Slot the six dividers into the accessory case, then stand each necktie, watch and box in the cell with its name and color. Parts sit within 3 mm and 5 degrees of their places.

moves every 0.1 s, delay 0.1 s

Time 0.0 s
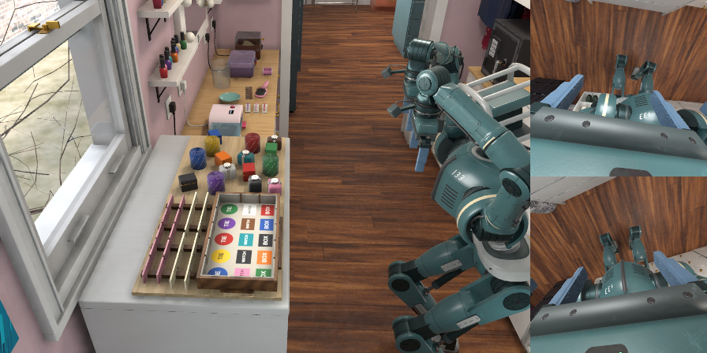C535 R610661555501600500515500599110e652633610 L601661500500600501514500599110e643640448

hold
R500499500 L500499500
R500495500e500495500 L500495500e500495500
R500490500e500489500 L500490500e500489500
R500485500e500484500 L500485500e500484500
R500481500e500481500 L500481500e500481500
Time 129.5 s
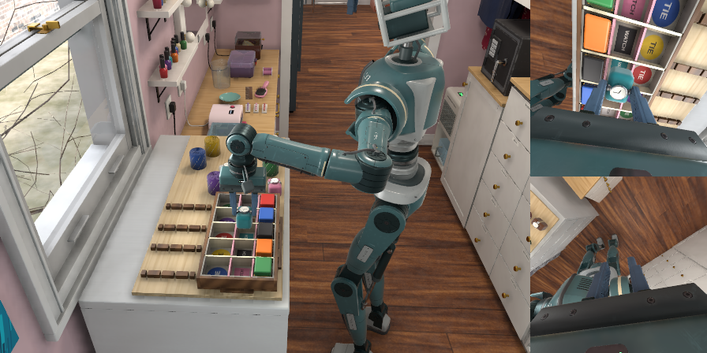C535 R580610666500600499547500588030e642590687 L487685472500600500400500505040e560642457

hold
L500511502
L501522502e503503499
L501527501
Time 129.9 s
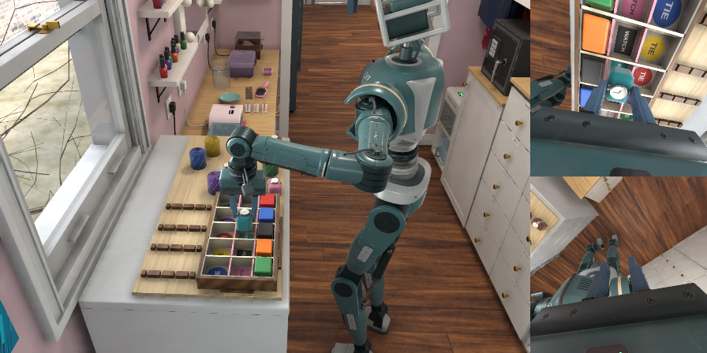C535 R580610667500600499547500588030e642590687 L487689473501600500400501505040e560642457

L500526501
L500520501
L500512500
L500505500
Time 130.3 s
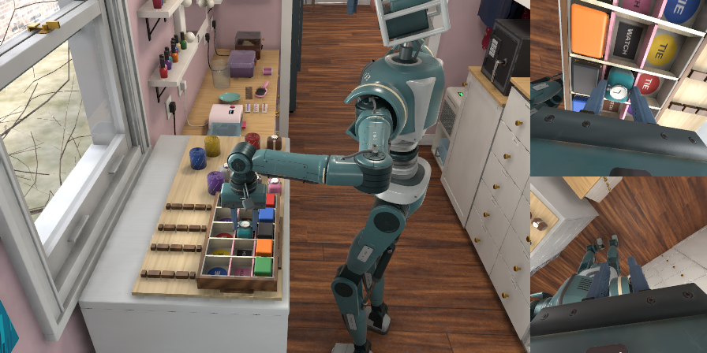C535 R579610666500600499547500588030e642590687 L487699473500600500400500505040e561642457

L500502500500500500510
L500500500500500500503
hold
L500496500
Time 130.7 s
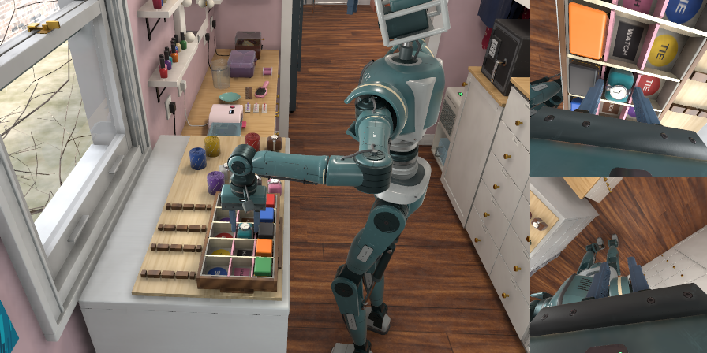C535 R580610667500600499547500588030e642590687 L487699473500600500400500505044e561642457

L500491500
L501483501
L502476506
L507477521500498500500
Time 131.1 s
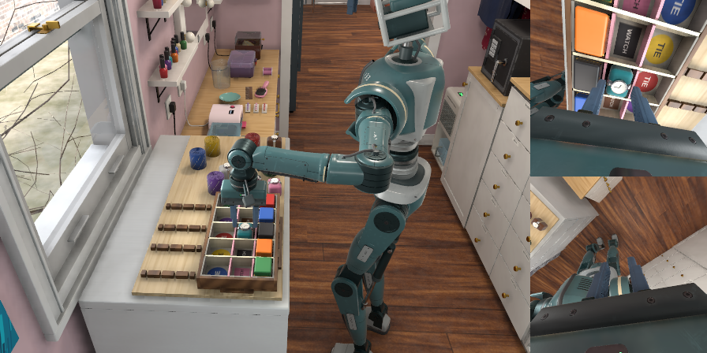C535 R579610666500600499547500588030e642590687 L487694473500600500400500505043e561642457

L513483536500496500504e500502500
L517490545500496500500e499505500
L517496547501496500500
L517500547501496500500
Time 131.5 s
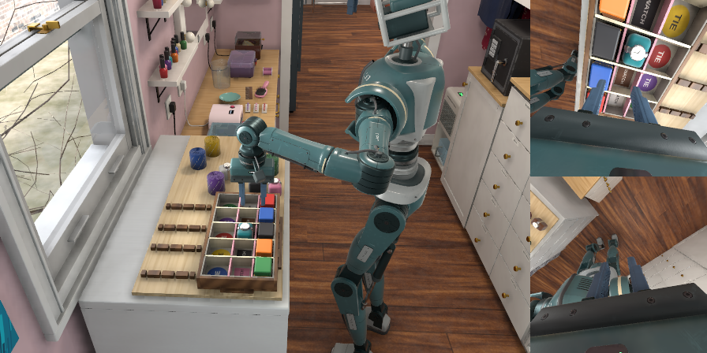C535 R580610667500600499547500588030e642590687 L493687489500600500400500500043e561643457

L518501549500497499500
L518500549500497499500
L517500548501496500500
L517502546501496500500
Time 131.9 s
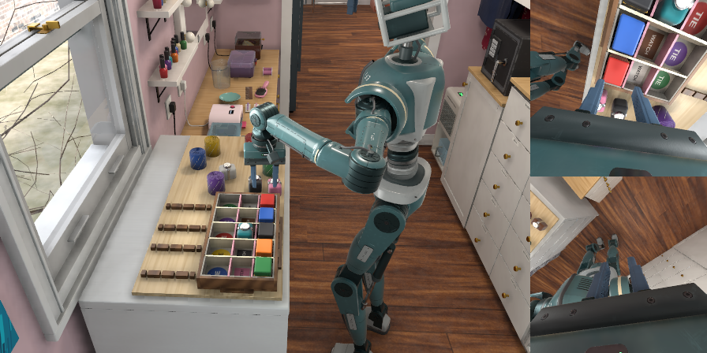C535 R580610667500600499547500588030e642590687 L500687509500600500400500495047e556643458

L516504544500496500500
L512506534500497500500
L508508523501498499500
L504506511
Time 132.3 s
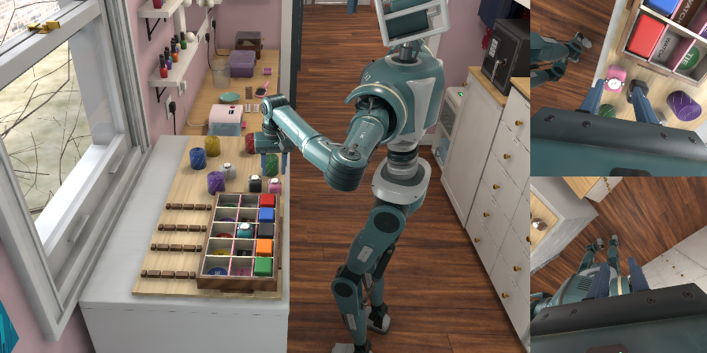C535 R579610667500600499547500588030e642590687 L507689526499600500400499490047e546643461

hold
L500500500
hold
L500502500
L500513499500501501500
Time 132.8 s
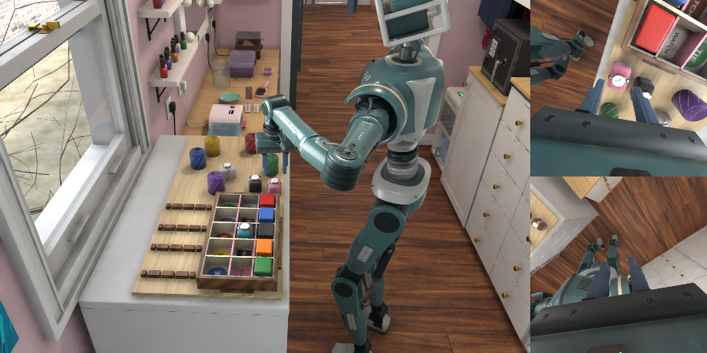C535 R580610667500600499547500588030e642590687 L507691528500600501401500490047e544644462

L499524498499502501500
L499524499
L500517500
L500509500
